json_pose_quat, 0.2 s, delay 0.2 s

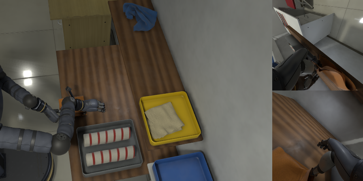R 581 -1 895, 18 3 -98, 97 13 19, 92, tips 15 -8 124, 21 99 125, 4 99 125, -13 100 122, -28 99 105. L 418 7 888, 84 31 -43, -11 89 44, 0, tips 6 -50 121, 21 -46 124, 4 -71 124, -12 -55 120, -28 -58 109. Base. Camera 442 -819 2424, 23 50 -84, 96 -24 12
{"right": {"position": [0.581, -0.001, 0.895], "rotation": [0.061, 0.655, 0.750, 0.072], "gripper": 0.092, "thumb": [0.015, -0.008, 0.124], "index": [0.021, 0.099, 0.125], "middle": [0.004, 0.099, 0.125], "ring": [-0.013, 0.100, 0.122], "little": [-0.028, 0.099, 0.105]}, "left": {"position": [0.418, 0.007, 0.888], "rotation": [0.483, 0.066, 0.844, 0.224], "gripper": 0.000, "thumb": [0.006, -0.050, 0.121], "index": [0.021, -0.046, 0.124], "middle": [0.004, -0.071, 0.124], "ring": [-0.012, -0.055, 0.120], "little": [-0.028, -0.058, 0.109]}, "base": [0.000, 0.000, 0.000]}

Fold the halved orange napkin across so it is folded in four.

{"right": {"position": [0.582, -0.001, 0.895], "rotation": [0.062, 0.655, 0.750, 0.073], "gripper": 0.075, "thumb": [0.013, 0.002, 0.126]}, "left": {"position": [0.419, 0.007, 0.888], "rotation": [0.483, 0.067, 0.844, 0.225], "thumb": [0.017, -0.067, 0.113], "index": [0.019, -0.034, 0.118], "middle": [0.004, -0.069, 0.124], "little": [-0.028, -0.057, 0.109]}}
